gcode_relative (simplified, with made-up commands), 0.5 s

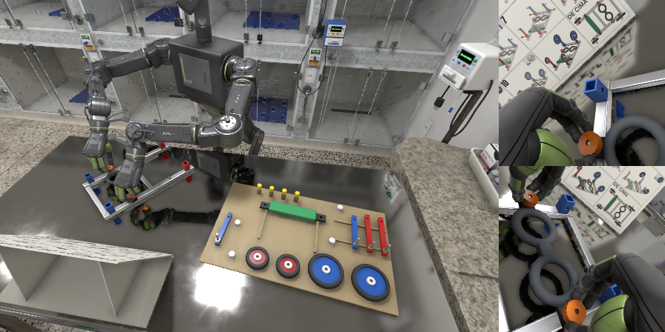R 563 -81 43, 4 3 -100, 88 46 5, 22, tips 15 27 124, 24 65 125, 5 63 124, -10 43 56, -22 42 51. L 605 108 41, 4 1 -100, -96 -28 -5, 20, tips 13 -30 123, 24 -67 126, 7 -63 124, -10 -43 56, -22 -42 51. Base. Camera 870 755 725, -61 -39 -69, -54 84 1

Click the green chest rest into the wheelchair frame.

T1 G91 G1 X-0.9 Y0.4 Z8.3 A0.0 B0.0 C0.0 S44.4
T1 M100 (thumb) -0.3 -10.9 -0.3
T1 M100 (index) 0.2 10.7 0.5
T1 M100 (middle) 0.5 12.0 0.6
T1 M100 (ring) 0.3 -2.2 7.0
T1 M100 (little) -0.1 -1.3 4.6
T2 G91 G1 X-10.6 Y20.5 Z30.4 A0.0 B0.0 C0.0 S73.9
T2 M100 (thumb) 0.9 26.2 1.0
T2 M100 (index) -1.0 -23.4 0.0
T2 M100 (middle) 0.1 -28.9 1.4
T2 M100 (ring) 1.0 1.8 8.3
T2 M100 (little) -0.1 2.1 5.1
